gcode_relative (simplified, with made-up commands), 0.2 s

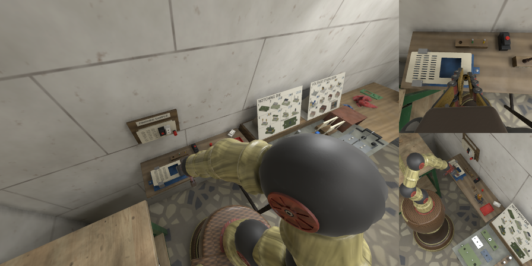R 412 227 979, 42 17 -89, 35 -94 -2, 11. Camera 51 182 1718, 64 -10 -76, -15 -99 0

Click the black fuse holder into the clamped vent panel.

G91 G1 X0.3 Y0.1 Z0.3 A-0.1 B0.1 C0.0 S22.8
